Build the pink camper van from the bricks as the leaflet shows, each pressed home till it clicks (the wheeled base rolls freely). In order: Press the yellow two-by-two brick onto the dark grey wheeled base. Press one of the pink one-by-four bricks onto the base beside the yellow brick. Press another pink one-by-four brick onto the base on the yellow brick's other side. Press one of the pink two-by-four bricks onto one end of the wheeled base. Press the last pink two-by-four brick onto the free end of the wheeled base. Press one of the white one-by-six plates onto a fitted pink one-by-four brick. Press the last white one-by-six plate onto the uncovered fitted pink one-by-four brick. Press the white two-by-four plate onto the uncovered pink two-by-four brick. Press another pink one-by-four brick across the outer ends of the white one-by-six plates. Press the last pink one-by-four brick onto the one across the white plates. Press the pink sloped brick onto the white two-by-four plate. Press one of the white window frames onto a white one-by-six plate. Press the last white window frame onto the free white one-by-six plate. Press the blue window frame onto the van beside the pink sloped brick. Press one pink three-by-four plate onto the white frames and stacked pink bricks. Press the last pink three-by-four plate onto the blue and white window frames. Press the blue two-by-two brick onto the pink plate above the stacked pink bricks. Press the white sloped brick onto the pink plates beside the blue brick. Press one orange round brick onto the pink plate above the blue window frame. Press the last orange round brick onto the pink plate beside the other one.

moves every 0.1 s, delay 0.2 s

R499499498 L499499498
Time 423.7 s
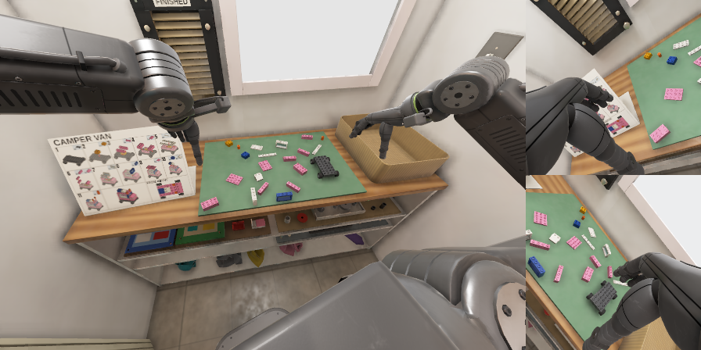C546 R570569346499600500459500591081t513490603i518589604m503590605r489590602l476588586e621558273 L460562334500600500541500409081t513510603i518411604m503410605r489410602l476412586e416501261 E475547

hold
Li501500500r500509501l500502501
R500499499 Lm501500500r500536496l502520506
Li502500500m502500500r502554473l505545497
L500500499r502544457l506552473
Lr502521462l504533460
Ll502511468
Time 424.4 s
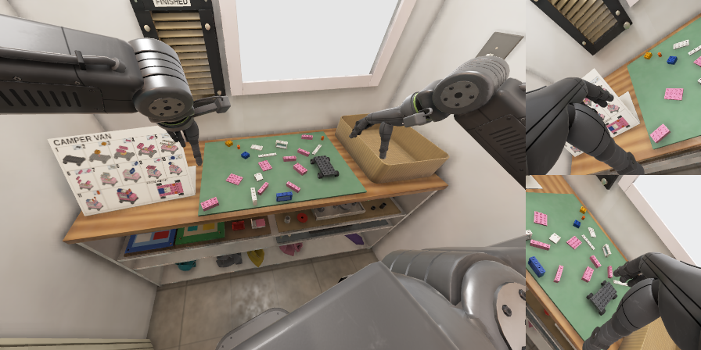C546 R570569347499600500459500591081t513490603i518589604m503590605r489590602l476588586e621558273 L460562334500600500542500409081t513510603i519411604m504410605r489446597l478434591e416501261 E475547

Ll500500488
Lr500500498l501500498
Rm500499500 Lr500500498l500500498
Ri498500500m500484499r500491501l500498501 Ll500500498
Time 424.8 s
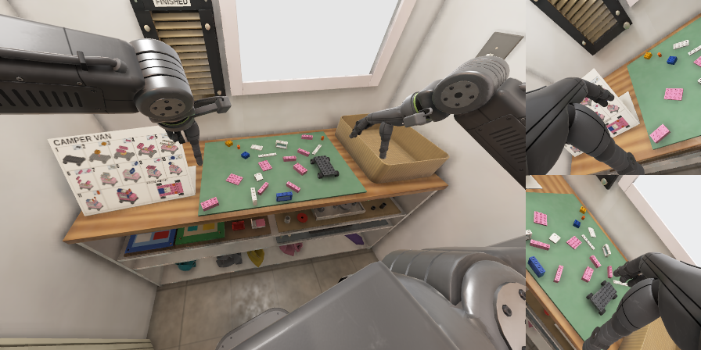C546 R570569347499600500459500591081t513490603i518589604m503590605r489590602l476588586e621558273 L460562335500600500542500409081t513511603i520411604m505410605r491467559l482468552e416501262 E475547

Ri496500500m500463488r500464495l502480506 Lr500500498
Ri496500500m501453468r502446473l505455497 Ll500499499
Ri497500500m502464463r502456456l506448473
Rm501484473l503467461 Lr500499499
Rm501496488l502489470
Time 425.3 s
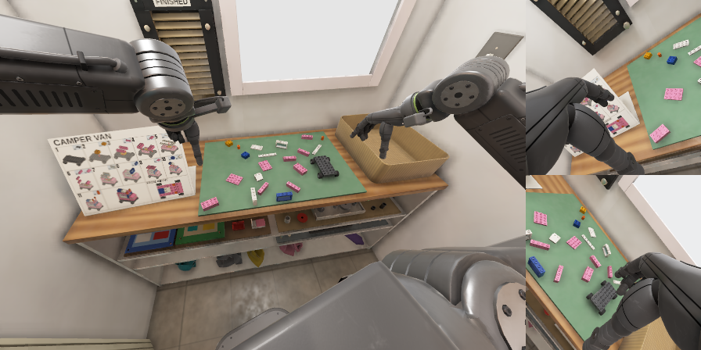C546 R570569347499600500459500591069t513490603i514589604m504553593r489554596l478566591e621558273 L460562335500600500542500409081t513511603i520411604m505410605r491467557l482468550e416501262 E475547

Rm500499494l500500486
Rm500500496r500501496l501500495
Rm500500497l500501497 B502497499
Rr500501497l500500499 B506491495
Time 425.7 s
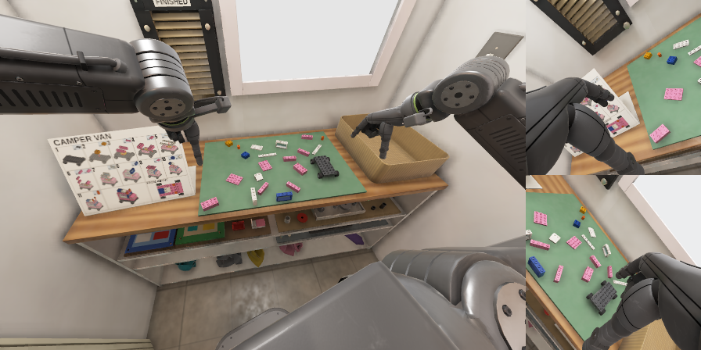C546 R570569347499600500459500591061t513489603i513589604m505537565r491533559l482532553e621558273 L460562335500600500542500409081t513511603i520411604m505410605r492466556l482467550e416501262 E475547

Rl500500499 B513481489
B519472484
B524464480
B529457476
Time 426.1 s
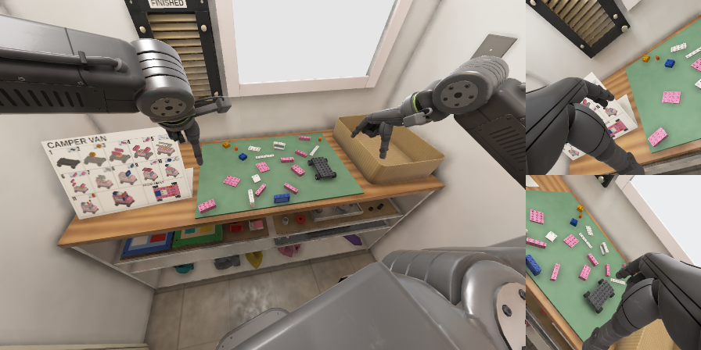C546 R570568347500600500459500591061t513489603i513589604m505537562r491534556l482533550e622558275 L461562335500600500542500409081t513511603i520411604m505410605r492466556l482467550e417501264 E475547

B532452473
B534448471
B535446470
B536446470
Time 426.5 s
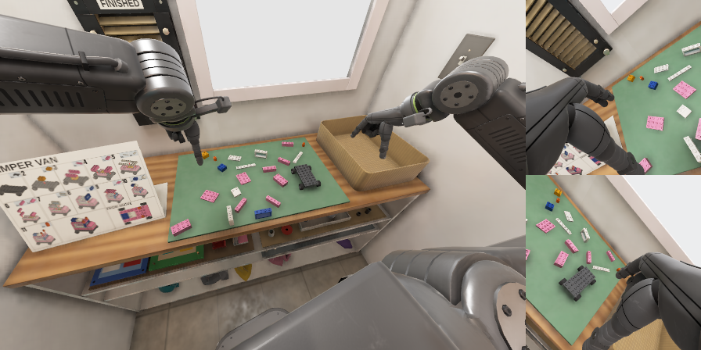C546 R570569347500600500459500591061t513489603i513589604m505537562r491534556l482533550e621558273 L460563335500600500541500409081t513511603i520411604m505410605r492466556l482467550e416501262 E475547

B534448471
B532451473
B529456475
B525462478
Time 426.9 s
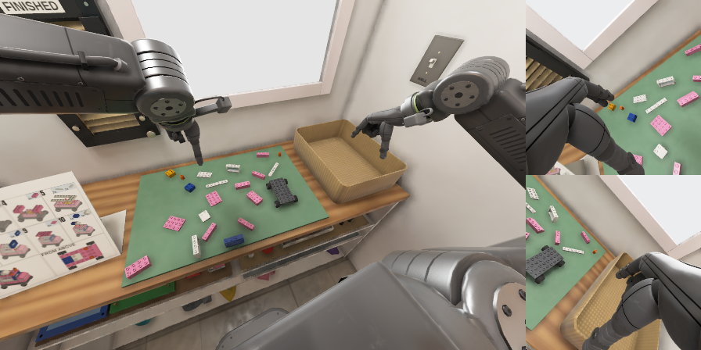C546 R570569346499600499459500591061t513489603i513589604m505537562r491534556l482533550e621558272 L460563334500600500541500409081t513511603i520411604m505410605r492466556l482467550e416501261 E475547

B520470483
B515479488
B509488493
hold
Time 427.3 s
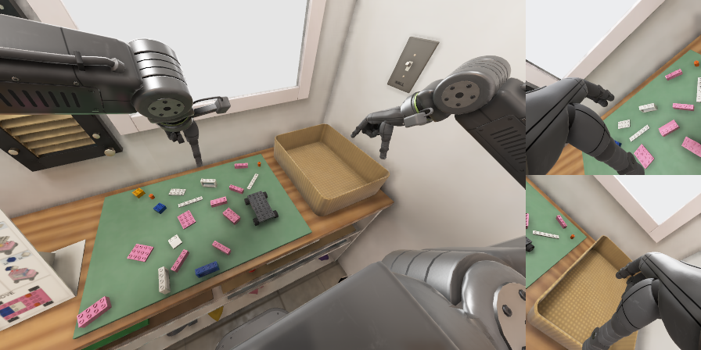C546 R569569346499600499459500591061t513489603i513589604m505537562r491534556l482533550e620558271 L460562334500600500542500409081t513511603i520411604m505410605r492466556l482467550e415500260 E475547

hold
hold
hold
hold
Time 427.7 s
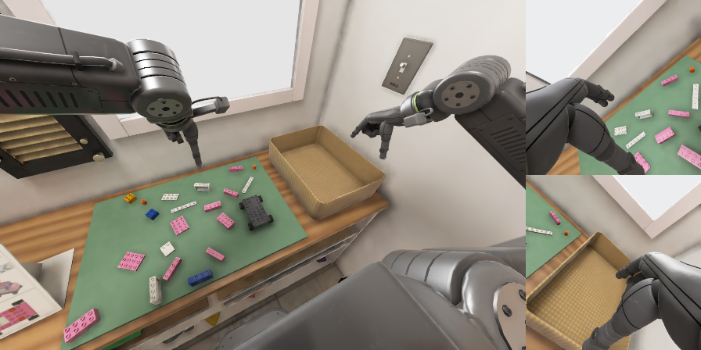C546 R569569346500600500459500591061t513489603i513589604m505537562r491534556l482533550e621558272 L460562334500600500542500409081t513511603i520411604m505410605r492466556l482467550e415500261 E475547

hold
hold
hold
hold
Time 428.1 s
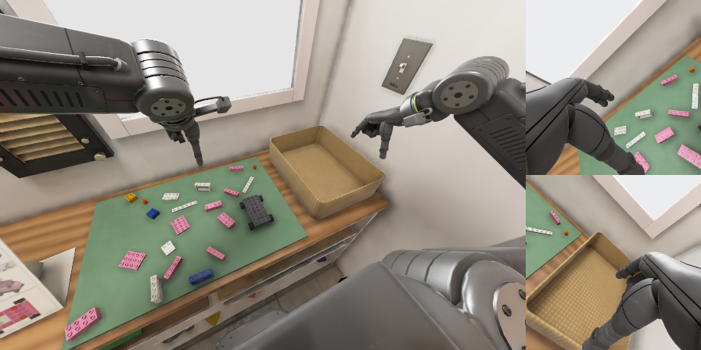C546 R570569347499600499459500591061t513489603i513589604m505537562r491534556l482533550e621558272 L460563335500600500542500409081t513511603i520411604m505410605r492466556l482467550e416501261 E475547

R499503498e500503501 L499503498e501504501
R500511499e500511501 L500511499e501512501
R500520499e500520500 L500520499e501521502
R500527499e500525499 L500528499e500526502
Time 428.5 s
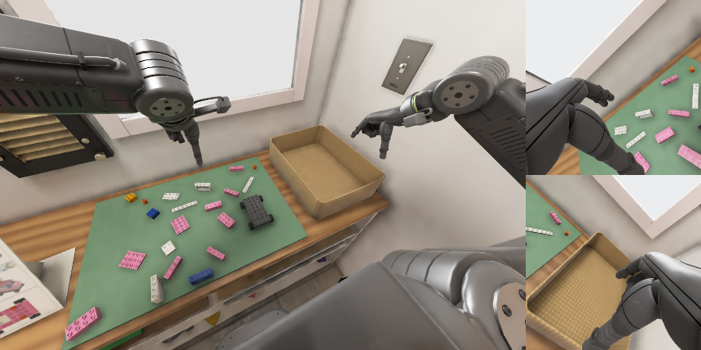C546 R570569347500600500459500591061t513489603i513589604m505537562r491534556l482533550e621558273 L460562335500600500542500409081t513511603i520411604m505410605r492466556l482467550e416501262 E475547

R499530499e500527498 L499531499e500528503
R499528498e500526499 L499529498e500527502
R499526498e500525500 L500526498e501526501
R500522498e500525502 L500522498e501525500
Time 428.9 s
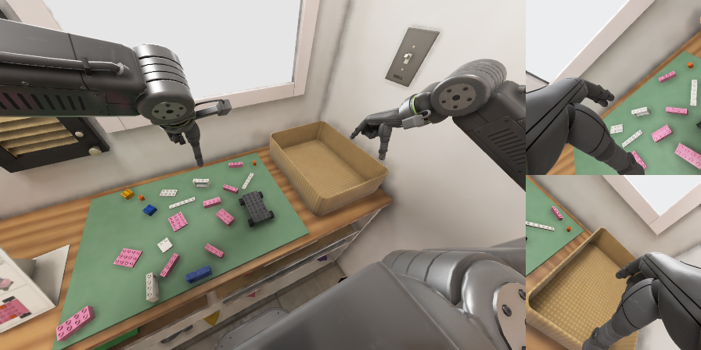C546 R570570347500600500459500591061t513489603i513589604m505537562r491534556l482533550e621558272 L460564335500600500542500409081t513511603i520411604m505410605r492466556l482467550e416501262 E475547

R500516498e499522504 L500515498e501522499
Le501513499
R499502499 L499502499
hold
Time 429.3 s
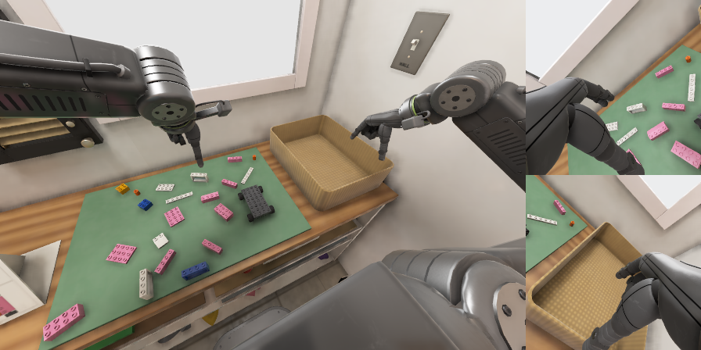C546 R570570347499600500459500591061t513489603i513589604m505537562r491534556l482533550e621558272 L460563335500600500541500409081t513511603i520411604m505410605r492466556l482467550e416501262 E475547

hold
hold
E507501
E530504
E562509
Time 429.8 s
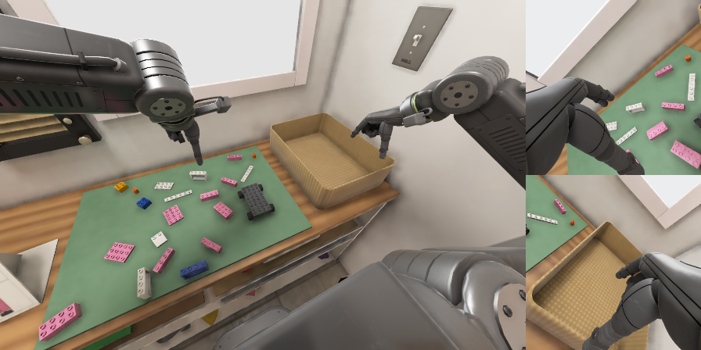C546 R570569347499600500459500591061t513489603i513589604m505537562r491534556l482533550e621558273 L460562335500600500542500409081t513511603i520411604m505410605r492466556l482467550e416501262 E475547

E591513
E604515
E597514
E570510
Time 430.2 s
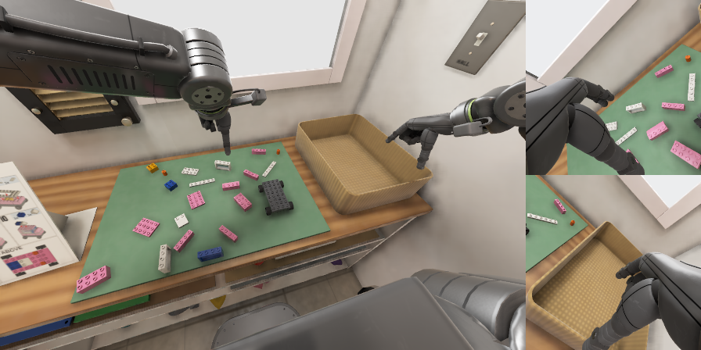C548 R593568330499600500479500598061t513489603i513589604m505537562r491534556l482533550e627557247 L483562341500600500521500402081t513511603i520411604m505410605r492466556l482467550e424500279 E488548

hold
hold
hold
hold
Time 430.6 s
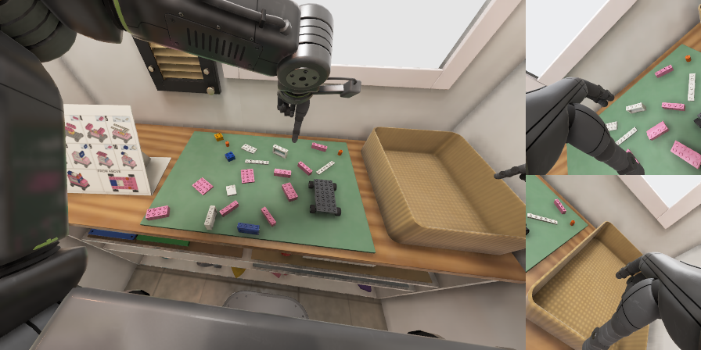C550 R620567293499600500514500599061t513489603i513589604m505537562r491534556l482533550e624557204 L521561341500600500487500401081t513511603i520411604m505410605r492466556l482467550e445499303 E507551

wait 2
R498499500 L497500500i500501500
R492502508500497500500t500505501i500496501 L492504506500498499500t500494501i500509501m500506500
R485505519500495500500e507499518 L484510514500496499500t500489501i500514501m500512500
R476508532500491500500t500505501i500495501e510497530 L474517525500494498500t500489501i500514501m500512500e485511508
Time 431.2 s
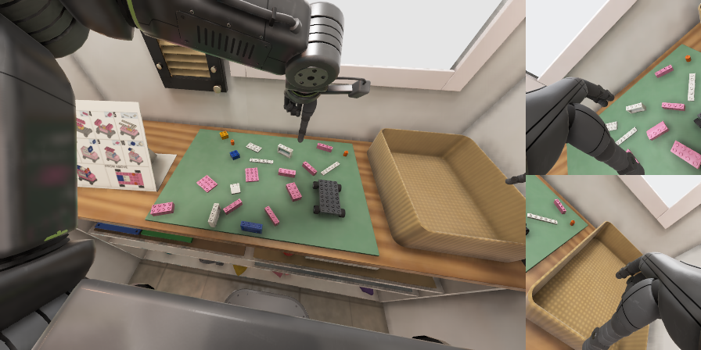C551 R621567291499600500516500599061t513489603i513589604m505537562r491534556l482533550e623557201 L523561341500600500485500401081t513511603i520411604m505410605r492466556l482467550e446499304 E508551

R469511542500489500500e512493539 L467522534500492497500t500488500i500512500m500512500e481514510
R463512550500487500500e511485545 L461525540500491496500t500488500i500504500m500512500e478516511
R460514553500486499500e509476548 L458528542500490496500t500495500i500503500m500505500
R459514554501485499500e506469552 L457529543500489496500t500495500i500503500m500505500
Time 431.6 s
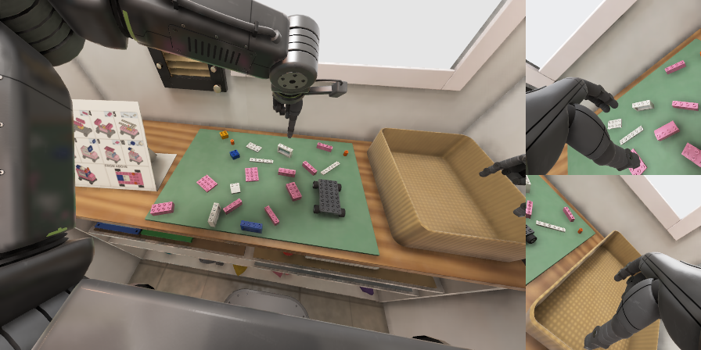C551 R615570301499600500507501600052t513495604i513583605m505537562r491534556l482533550e626555210 L516566349502600500491500400060t513498605i520428606m505424605r492466556l482467550e441503306 E508551

R459515555501485500500e501462553 L457530543500489497500t500489499i500506499m500504499r500500499
R459515555501485500500e496457557 L457530543501489497500t500499500i500501500m500502500
R459515556501485500500e489453560 L456530543501489497500t500491499i500505499m500505499e478534512
R459515556501485500500e482455564 L456530544501489496500t500503500i500499500m500499500
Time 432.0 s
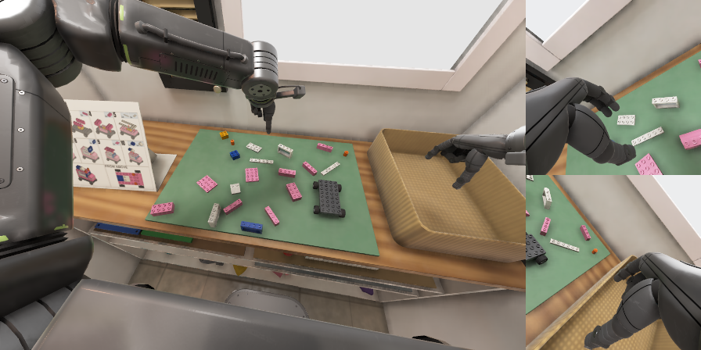C551 R601575319500600499489501599052t513495605i513583605m505537562r491534556l482533550e629546228 L502576363507600499503499400044t513489604i520433605m505432605r492466556l482467550e433510310 E508551

R459514556501485500500e475458565 L455530544501489496500
R459515556501485500500e469465566 L456530544502489496500e487535510
R460514555502485500500e465476565 L457530543502489497500e489538510
R462514552502486500500 L457531543502489497500e493537509
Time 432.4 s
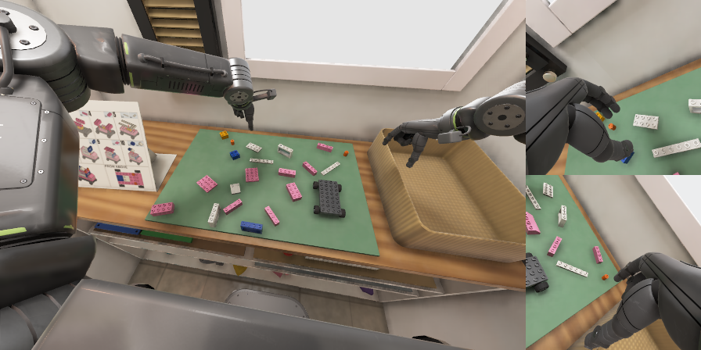C551 R588580339500600498472502596052t513495605i513583605m505537562r491534556l482533550e624530248 L488586379511599501516499401041t513487604i520434605m505433605r492466555l482467550e427520313 E508551

R465513547502487501500 L457532543502489497500e500534509
R471511538501489501500 L458532543502489496500e505533509
R477508529501492501500 L459531541502489496500e509533509
R485505517501495501500 L462529538502490497500e513533508
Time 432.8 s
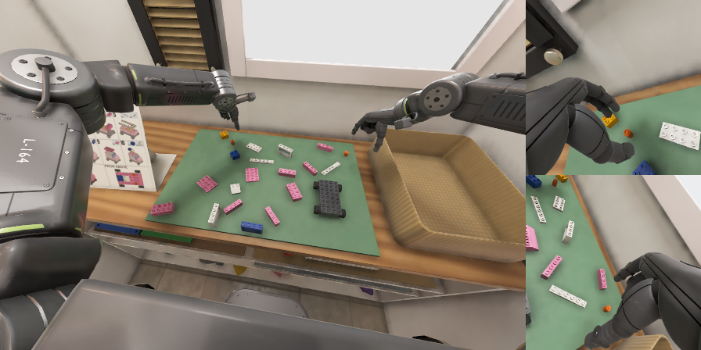C551 R576585357501600499456501590052t513495605i513583605m505537562r491534556l482533550e613524269 L474597394514599504529499404043t513489604i520433605m505432605r492466555l482467550e424532316 E508551

L467527533502492498500e518532509
L475523526502493498500
R500499499 L482519519502495499500
L490512511502497499500
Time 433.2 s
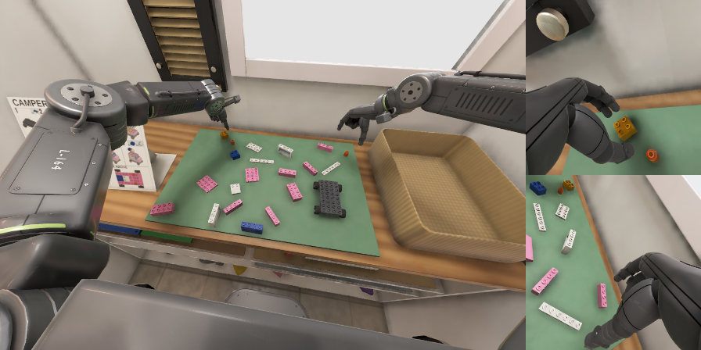C551 R570588365500600499450500586052t513495605i513583605m505537562r491534556l482533550e608527277 L460608408518598506540499408043t513489604i520433605m505432605r492466555l482467550e427543318 E508551

hold
hold
L500499499
hold
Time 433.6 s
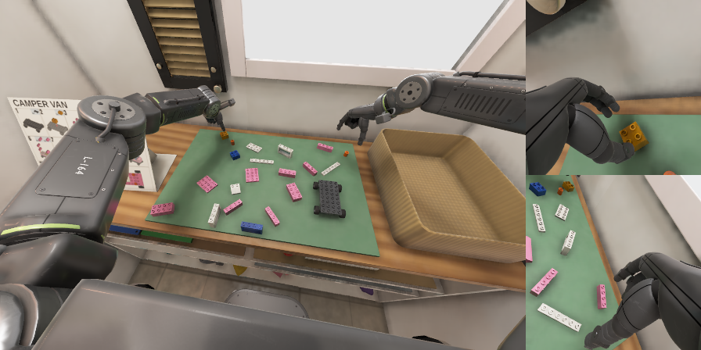C551 R570588365500600500449500586052t513495605i513583605m505537562r491534556l482533550e608527277 L455614413519598508544499410044t513489604i520433605m505432605r492466555l482467550e431549320 E508551

hold
hold
hold
R500499498 L500498497
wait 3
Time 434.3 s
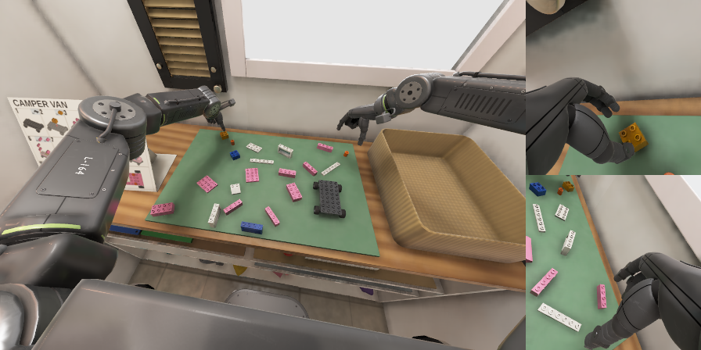C551 R570588365500600500449500586052t513495605i513583605m505537562r491534556l482533550e608527277 L456614413519598509544500410044t513489604i520433605m505432605r492466555l482467550e431549320 E508551

hold
R499500499 L501506499
R499501499 L501513499500499500500
L501519500
L500521500
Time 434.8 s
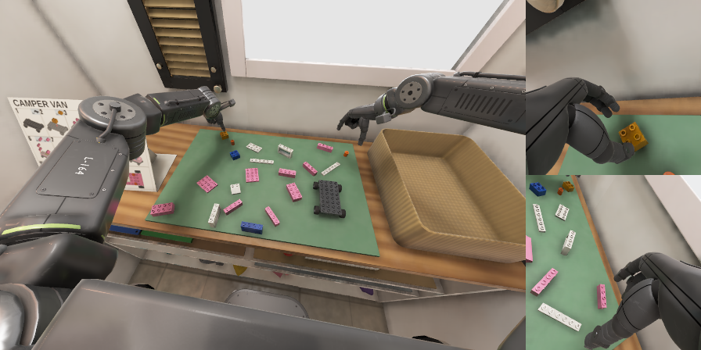C551 R570588365500600500449500586052t513495605i513583605m505537562r491534556l482532550e608527277 L456615413519598509544500410044t513489604i520433605m505432605r492466555l482467550e431550320 E508551

L500520499
L500519498t500497500i500502500m500502500
R500499498 L499515498t500495500i500505500m500504500
L499511498m500504500
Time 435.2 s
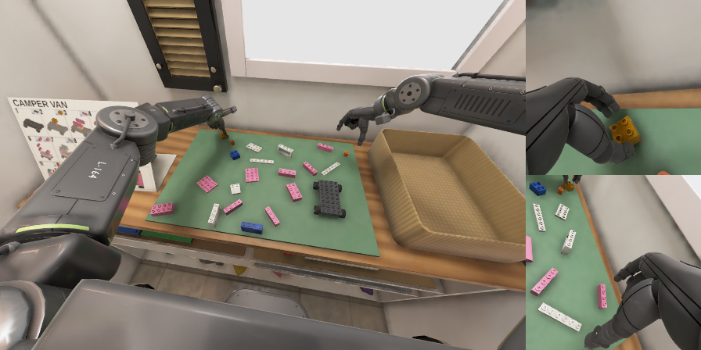C551 R570588365500600500449500586052t513495605i513583605m505537562r491534556l482533550e608527277 L456622414519598509545500411043t513489604i520433605m505432605r492466555l482467550e434554320 E508551

Lt500496500i500505500m500504500
Lt500496500i500504500m500504500
Li500504500m500504500
L500499498t500497500i500504500m500504500
